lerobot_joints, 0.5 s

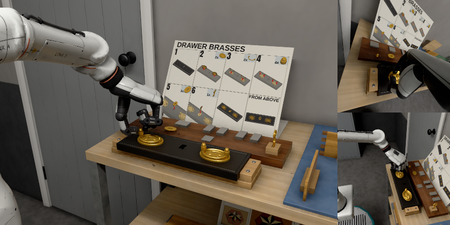R joints -17 -9 116 -51 60 48, 559 61 60, 0 0 -100, 86 -51 1, 2, tips 25 49 154, 26 83 156, 9 63 101, -14 59 91, -30 57 82. Torso joints 308. Base. Camera -158 -458 471, 80 47 -37, 50 -87 -3
{"j1.pos": -16.5, "j2.pos": -8.8, "j3.pos": 115.9, "j4.pos": -50.8, "j5.pos": 59.8, "j6.pos": 48.0, "grip.pos": 2, "thumb_x.pos": 25.0, "thumb_y.pos": 49.0, "thumb_z.pos": 154.3, "index_x.pos": 25.6, "index_y.pos": 82.9, "index_z.pos": 156.4, "middle_x.pos": 9.4, "middle_y.pos": 62.7, "middle_z.pos": 101.5, "ring_x.pos": -13.9, "ring_y.pos": 58.6, "ring_z.pos": 90.7, "little_x.pos": -30.5, "little_y.pos": 57.1, "little_z.pos": 81.8, "t1.pos": 307.7, "forward.pos": 0.0, "left.pos": 0.0, "turn_left.pos": 0.0}

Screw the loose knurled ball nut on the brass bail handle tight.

{"j1.pos": -16.5, "j2.pos": -8.8, "j3.pos": 115.8, "j4.pos": -50.9, "j5.pos": 59.9, "j6.pos": 48.0, "grip.pos": 0, "thumb_x.pos": 10.8, "thumb_y.pos": 56.4, "thumb_z.pos": 154.3, "index_x.pos": 39.0, "index_y.pos": 77.3, "index_z.pos": 156.6, "middle_x.pos": 9.4, "middle_y.pos": 62.7, "middle_z.pos": 101.5, "ring_x.pos": -13.9, "ring_y.pos": 58.6, "ring_z.pos": 90.9, "little_x.pos": -30.2, "little_y.pos": 57.2, "little_z.pos": 81.8, "t1.pos": 307.7, "forward.pos": 0.1, "left.pos": 0.0, "turn_left.pos": 0.0}
